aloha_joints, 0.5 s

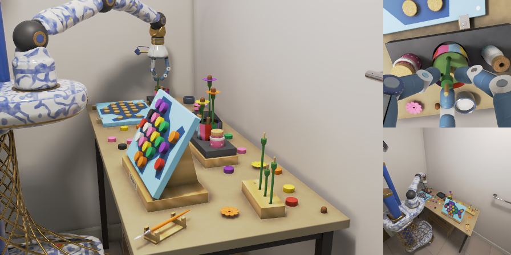R joints -35 64 1 49 -1 68 -14, 567 363 137, -3 -1 -100, 65 76 -2, 19, tips 0 -17 147, 16 9 147, -14 9 147. Torso joints 571. Base. Camera 134 -1611 535, 27 91 -30, 96 -29 -1
[-0.608, 1.123, 0.026, 0.860, -0.017, 1.186, -0.242, 0.13, 0.000, -0.017, 0.147, 0.016, 0.009, 0.147, -0.014, 0.009, 0.147, 0.571, 0.000, 0.000, 0.000]

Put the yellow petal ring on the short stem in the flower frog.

[-0.605, 1.089, 0.027, 0.851, -0.018, 1.228, -0.244, 0.15, 0.000, -0.019, 0.147, 0.017, 0.010, 0.147, -0.017, 0.010, 0.147, 0.571, 0.000, 0.000, 0.000]
